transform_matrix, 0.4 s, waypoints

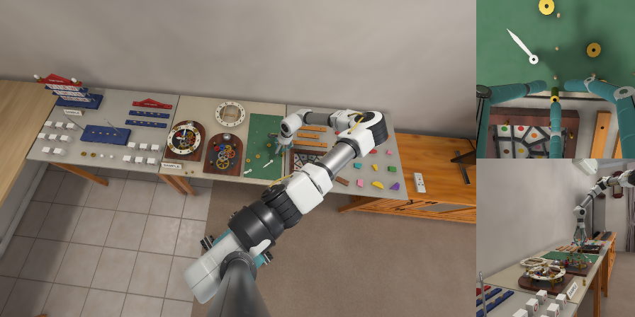R 277 -569 102, 0 0 -100, 30 -95 0, 28, tips 0 -20 199, 17 10 200, -17 10 200. Base. Head -39 67. Camera 18 -49 1228, 30 -24 -92, -62 -78 0
matrix: 0.953 0.304 0.004 0.277 0.304 -0.953 0.000 -0.569 0.004 0.001 -1.000 0.102; gripper: 0.028; thumb: 0.000 -0.020 0.199; index: 0.017 0.010 0.200; middle: -0.017 0.010 0.200
base: 0.000 0.000 0.000
head: -0.674 1.170

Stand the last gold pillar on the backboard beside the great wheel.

matrix: 0.953 0.303 0.001 0.252 0.303 -0.953 0.002 -0.592 0.002 -0.001 -1.000 0.089; thumb: 0.000 -0.020 0.200; middle: -0.017 0.010 0.199
